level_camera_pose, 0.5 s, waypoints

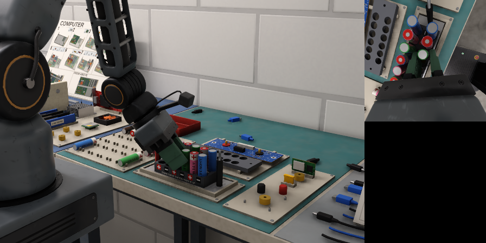R -9 358 911, 60 79 -13, -20 0 -98, 22. Base. Camera 1213, 0 29 96, 100 1 0
R498589478560579487480500402022 B500500500

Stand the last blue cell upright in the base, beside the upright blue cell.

R496577480556582488482497402022
